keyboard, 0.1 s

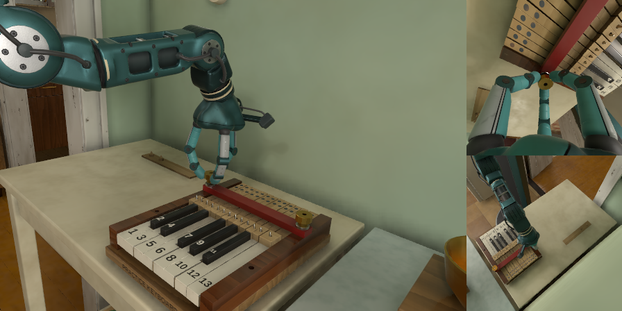R -25 268 647, -7 99 -9, -64 -12 -76, 20, tips 0 -17 152, 16 9 152, -17 10 152. Base. Camera 358, 2 33 94, 100 -6 0

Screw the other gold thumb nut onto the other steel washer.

> q1 thumb 0 -2 1 index 3 1 1 middle -3 2 1
